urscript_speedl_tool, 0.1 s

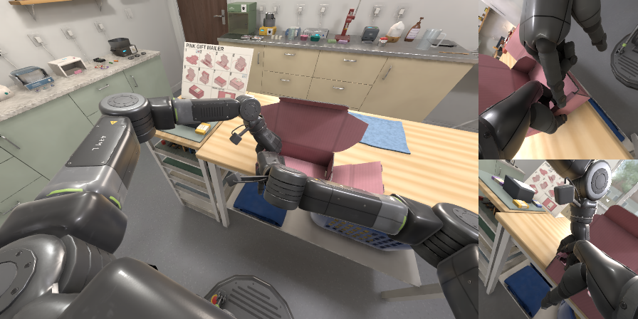R 57 435 334, -8 96 27, 5 -27 96, 74, tips 15 -12 123, 16 109 122, 6 43 74, -10 41 66, -21 40 59. L 87 472 428, -6 98 19, -88 -15 46, 1, tips 17 -33 124, 20 -51 121, 6 -46 64, -10 -44 55, -23 -41 51. Base. Head 24 44. Camera 1353, -2 74 68, 100 3 0

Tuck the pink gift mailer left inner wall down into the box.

speedl(in_tool([-0.001, -0.001, -0.022, 0.00, 0.00, 0.00]), a=5) # right
rq_move(100) # right
set_thumb([0.000, 0.000, 0.000]) # right
set_index([0.000, -0.017, 0.002]) # right
set_middle([0.000, 0.000, 0.000]) # right
set_ring([0.000, 0.000, 0.000]) # right
set_little([0.000, 0.000, 0.000]) # right
speedl(in_tool([0.000, 0.000, 0.000, 0.00, 0.00, 0.00]), a=5) # left
rq_move(255) # left
set_thumb([0.000, 0.000, 0.000]) # left
set_index([0.000, 0.000, 0.000]) # left
set_middle([0.000, 0.000, 0.000]) # left
set_ring([0.000, 0.000, 0.000]) # left
set_little([0.000, 0.000, 0.000]) # left
set_base([0.000, 0.000, 0.00])
set_head([0.00, 0.00])
